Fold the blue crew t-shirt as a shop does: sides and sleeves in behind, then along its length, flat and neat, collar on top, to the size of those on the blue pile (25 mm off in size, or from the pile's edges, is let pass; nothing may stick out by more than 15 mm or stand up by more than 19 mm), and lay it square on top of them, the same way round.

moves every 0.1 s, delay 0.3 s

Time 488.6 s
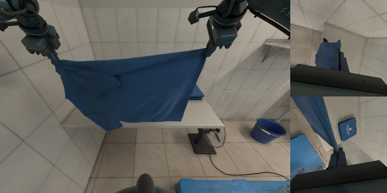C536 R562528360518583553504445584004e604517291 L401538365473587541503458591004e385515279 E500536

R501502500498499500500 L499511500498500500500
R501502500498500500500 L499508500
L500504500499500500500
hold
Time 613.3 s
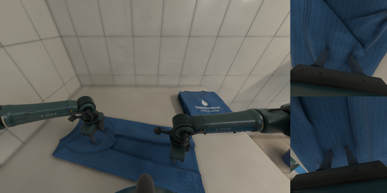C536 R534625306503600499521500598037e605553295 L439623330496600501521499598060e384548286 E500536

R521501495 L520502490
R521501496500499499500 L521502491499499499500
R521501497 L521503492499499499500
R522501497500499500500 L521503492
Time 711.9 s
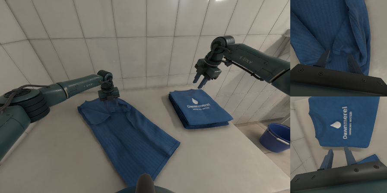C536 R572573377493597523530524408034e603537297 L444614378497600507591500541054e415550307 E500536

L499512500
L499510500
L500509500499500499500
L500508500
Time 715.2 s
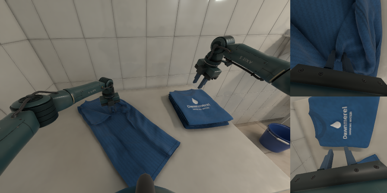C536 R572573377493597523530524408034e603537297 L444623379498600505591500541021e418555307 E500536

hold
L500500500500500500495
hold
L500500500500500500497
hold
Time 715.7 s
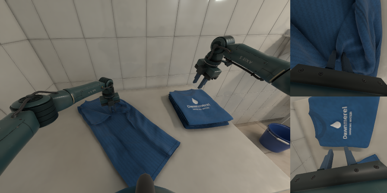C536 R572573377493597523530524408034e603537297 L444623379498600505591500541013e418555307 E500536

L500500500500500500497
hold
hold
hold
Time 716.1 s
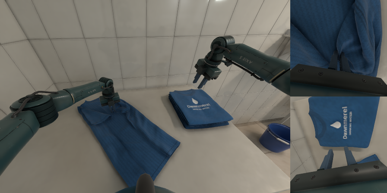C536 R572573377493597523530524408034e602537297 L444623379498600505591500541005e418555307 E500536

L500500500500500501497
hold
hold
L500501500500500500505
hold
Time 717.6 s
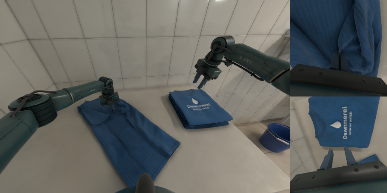C536 R572573377493597523530524408034e603537297 L443621378498600505592500539004e417554307 E500536

L493493498500505500500
L492494498500506500500
L492495498499507500500
L492496498499507501500
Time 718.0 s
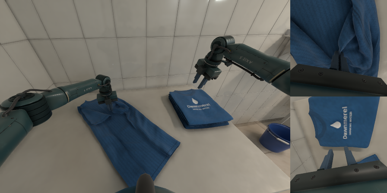C536 R572573377493597523530524408034e602537297 L440618378498600505595500532004e413552306 E500536

L490496498500507501500
L490497497500507500500
L490498497500507500500
L490498498500507500500
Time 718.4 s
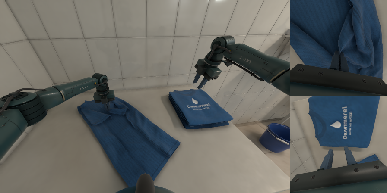C536 R572573377492597523530524408034e602537297 L436616377498600504598501522004e410551305 E500536

L491498498500507500500
L492499498500506500500
L492499499500505501500
L492499499500505501500
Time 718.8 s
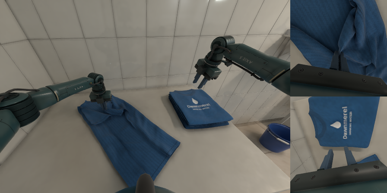C536 R572573377493597523530524408034e603537297 L432615376499600505599501512004e407551303 E500536

L494500499500504500500
L495500499500503500500
L497500499500502500500
hold
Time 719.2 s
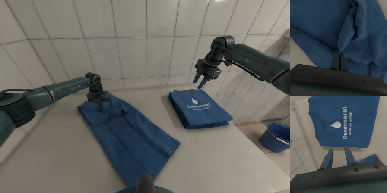C536 R572573377493597523530524408034e602537297 L429615375498600505600502504004e405550302 E500536

hold
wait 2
L499500500
L497500501500501500500
L495501501500502500500
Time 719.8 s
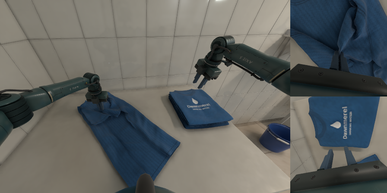C536 R572573377493597523530524408034e603537297 L428615375498600505600502503004e404550302 E500536

L495501501500502500500
L494500501500502500500
L493500501500503500500
L492500501500503500500
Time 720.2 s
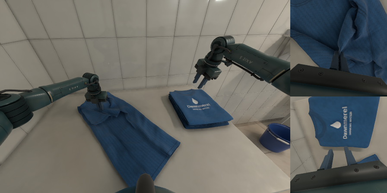C536 R572573377493597523530524408034e603537297 L427615375498600505600502500004e404550302 E500536

L492501501500503501500
L493501501
L493501501499502500500
L493500501499503500500
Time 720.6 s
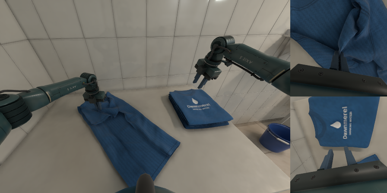C536 R572573377493597523530524408034e603537297 L423615376498600505600502496004e403550302 E500536

L494500501
L495500501501502500500
L496500500
hold
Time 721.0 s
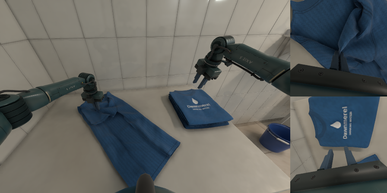C536 R572573377493597523530524408034e603537297 L420615376498600504600502493004e404551302 E500536

hold
hold
hold
hold
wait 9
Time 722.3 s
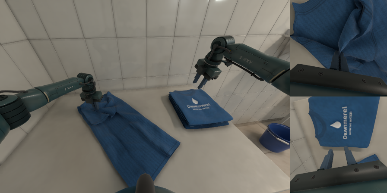C536 R572573377493597523530524408034e603537297 L419615376498600505600502492004e403551301 E500536

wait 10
L501498500
L501496500499499500500
L502494500
L503493500500498500500
L504492499
L503491499500498501500
L504490499500498500500
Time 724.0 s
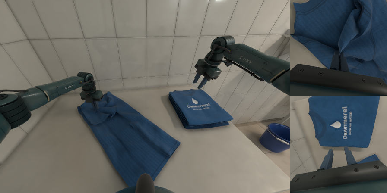C536 R572573377493597523530524408034e602537297 L420613376498600504600502493004e403550301 E500536

L505490499500498500500
L505490499500496500500
L506490499500496500500
L507490499500496500500
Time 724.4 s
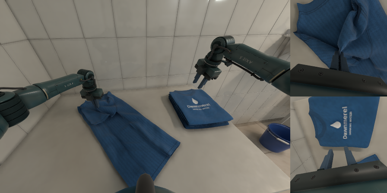C536 R572573377493597523530524408034e602537297 L422609376498600504600502496004e403548301 E500536

L506490500500495500500
L506491500500495500500
L506492499500496499500
L506492499500496499500
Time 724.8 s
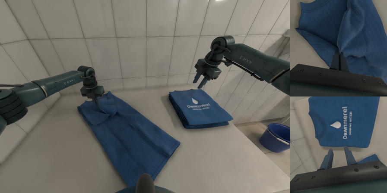C536 R572573377493597523530524408034e602537297 L425605375497600504600503503004e403546302 E500536

L504493500500496500500
L504495500500497500500
L503496500500498500500
L502498500
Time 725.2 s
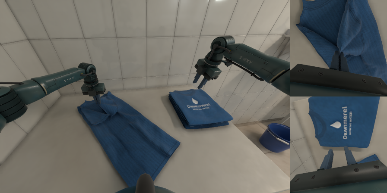C536 R572573377493597523530524408034e603537297 L427601375498600504600502510004e403544302 E500536

hold
hold
hold
hold
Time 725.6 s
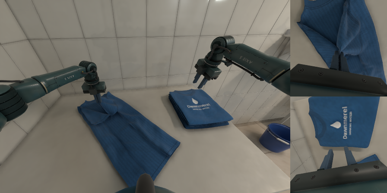C536 R572573377493597523530524408034e602537297 L428600375498600504599502512004e404544302 E500536

L502500501500498500500
L504500501500496500500
L506500502501495500500
L506500503501494500500
L507500503501493500500
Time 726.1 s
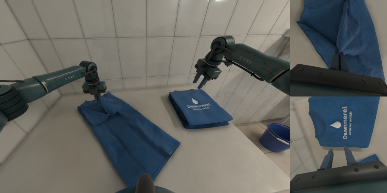C536 R572573377493597523530524408034e603537297 L429600375497600504599502515004e404544303 E500536

L508500503501492500500
L509500504501491500500
L509501505500491500500
L510501505500491499500
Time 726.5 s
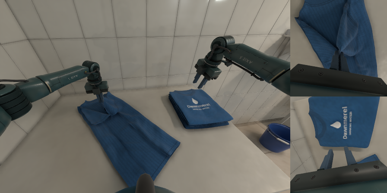C536 R572573377493597523530524408034e603537297 L432600377497600505597502525004e406544304 E500536

L511501504501490499500
L511501505502489500500
L512502505502489501500
L512503506501489501500
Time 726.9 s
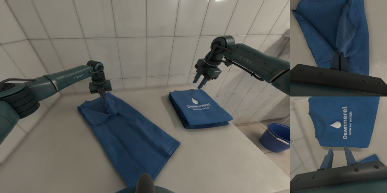C536 R572573377493597523530524408034e602537297 L436600379497600506592500539004e411544306 E500536

L512505506501489501500
L512506505502489501500
L512507505502489501500
L512508506502489500500
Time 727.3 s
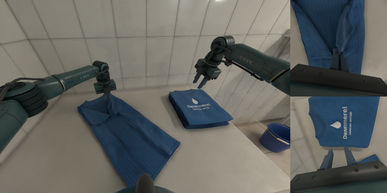C536 R572573377493597523530524408034e602537297 L442602381495600507584501554004e416545308 E500536

L512508506502489500500
L511508505502489501500
L510508505501490501500
L509509505501491501500
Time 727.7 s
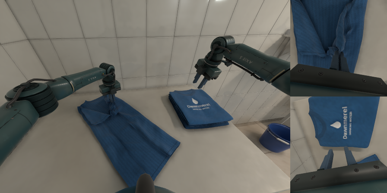C536 R572573377493597523530524408034e602537297 L447605384493599509574500567004e422546310 E500536

L509510504502491501500
L508510503502491502500
L507509503502492501500
L507508504501493501500
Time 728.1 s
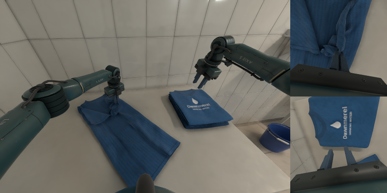C536 R572573377493597523530524408034e602537297 L451609386490599509563499577004e429548311 E500536

L506508503501494501500
L505508502501495501500
L503506502501496501500
L502503501500498500500
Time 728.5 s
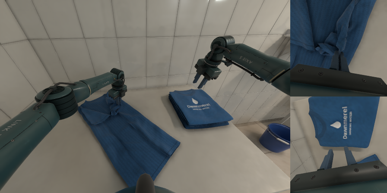C536 R572573377493597523530524408034e602537297 L454613387487599510554499584004e436550312 E500536

hold
hold
hold
hold
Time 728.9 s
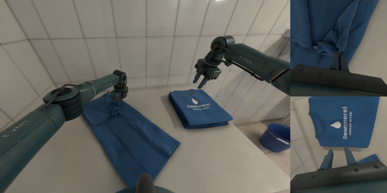C536 R572573377493597523530524408034e603537297 L455614388486599510551499586004e439551312 E500536

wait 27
L499497499
L498494497
L497492496500501500500
L497491495499502499500
L498491494499502499500
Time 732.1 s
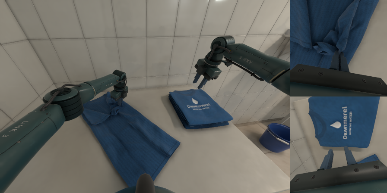C536 R572573377493597523530524408034e602537297 L455614387486599510551499586004e436551312 E500536

L499492493499502499500
L499493493499502499500
L499494492499502499500
L500497492499502499500
